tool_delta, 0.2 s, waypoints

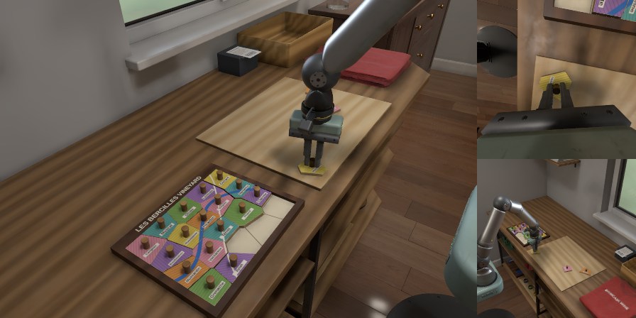R 155 519 682, 0 100 0, -93 0 36, 13. Camera 555, -3 60 80, 100 4 0

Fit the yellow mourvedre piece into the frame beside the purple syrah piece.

R502501480500500500487
